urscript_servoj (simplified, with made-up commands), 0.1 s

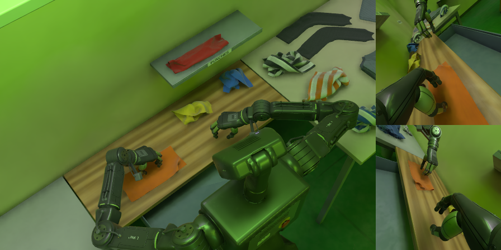R joints 20 73 -37 128 65 -39 3, 396 -209 889, 14 14 -98, 69 69 20, 34, tips 15 22 124, 24 71 125, 6 72 125, -10 40 66, -21 39 60. L joints 56 35 -63 84 93 -67 -54, 484 90 843, 0 -4 -100, 1 100 -4, 46, tips 15 -17 124, 24 -77 126, 6 -77 125, -10 -40 66, -22 -39 60. Torso joints 417. Base. Camera -325 439 2433, 46 -31 -83, -62 -78 -5
right: servoj([0.3493, 1.2669, -0.6489, 2.2284, 1.1393, -0.6837, 0.0471])
right: rq_move(164)
right: set_thumb([0.015, 0.022, 0.124])
right: set_index([0.024, 0.071, 0.125])
right: set_middle([0.006, 0.072, 0.125])
right: set_ring([-0.010, 0.040, 0.066])
right: set_little([-0.021, 0.039, 0.060])
left: servoj([0.9805, 0.6074, -1.1038, 1.4645, 1.6276, -1.1767, -0.9476])
left: rq_move(134)
left: set_thumb([0.015, -0.017, 0.124])
left: set_index([0.024, -0.077, 0.126])
left: set_middle([0.006, -0.077, 0.125])
left: set_ring([-0.010, -0.040, 0.066])
left: set_little([-0.022, -0.039, 0.060])
set_torso([0.417])
set_base([0.000, 0.000, 0.0000])

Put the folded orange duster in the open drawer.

right: servoj([0.3486, 1.2674, -0.6488, 2.2290, 1.1386, -0.6831, 0.0480])
right: set_little([-0.021, 0.039, 0.059])
left: servoj([0.9588, 0.6019, -1.1067, 1.4476, 1.6198, -1.1606, -0.9698])
left: set_thumb([0.015, -0.016, 0.124])
left: set_little([-0.021, -0.039, 0.060])
set_base([0.000, 0.000, -0.0001])
